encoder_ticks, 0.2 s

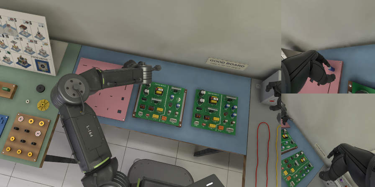R joints 153 59 -121 121 103 -69 44, 439 -199 356, 0 0 -100, 97 26 0, 29, tips 13 10 104, 12 68 105, 6 37 63, -8 34 56, -18 32 50. L joints 111 40 -134 103 62 -70 118, 557 270 67, -1 0 -100, -69 -72 1, 14, tips 13 -21 104, 13 -58 105, 6 -37 58, -8 -34 51, -18 -34 47. Torso joints 668. Base. Camera 152 145 1009, 31 7 -95, 22 -98 0
3791,2720,666,3427,3217,1263,2548,29,13,10,104,12,68,105,6,37,63,-8,34,56,-18,32,50,3311,2505,519,3222,2751,1251,3389,14,13,-21,104,13,-58,105,6,-37,58,-8,-34,51,-18,-34,47,668,0,0,2048

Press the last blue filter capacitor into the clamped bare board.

3791,2720,666,3427,3217,1263,2548,30,13,10,104,12,68,105,6,37,62,-8,34,55,-18,33,50,3281,2532,522,3183,2724,1278,3359,13,13,-21,104,13,-57,105,6,-36,61,-8,-34,54,-17,-34,48,668,0,0,2048
